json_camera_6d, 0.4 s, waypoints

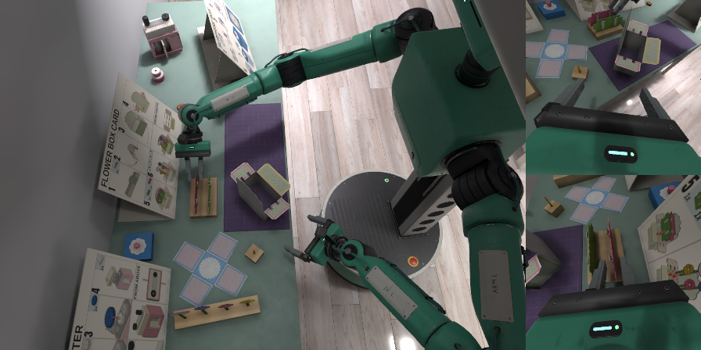R -226 8 1258, 3 97 25, -100 4 -3, 26. L 110 170 1091, -61 -15 78, 62 -71 35, 106. Base. Camera 1989, -2 -45 -89
{"right": {"position": [-0.226, 0.008, 1.258], "rotation": [0.042, 0.248, -0.968, -0.999, 0.044, -0.032], "gripper": 0.026}, "left": {"position": [0.110, 0.170, 1.091], "rotation": [-0.494, -0.693, -0.526, 0.616, -0.705, 0.351], "gripper": 0.106}, "base": [0.000, 0.000, 0.000]}

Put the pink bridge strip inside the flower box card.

{"right": {"position": [-0.226, 0.007, 1.257], "rotation": [0.041, 0.249, -0.968, -0.999, 0.045, -0.031], "gripper": 0.000}, "left": {"position": [0.110, 0.171, 1.091], "rotation": [-0.494, -0.693, -0.525, 0.616, -0.705, 0.351], "gripper": 0.106}, "base": [0.000, 0.000, 0.000]}
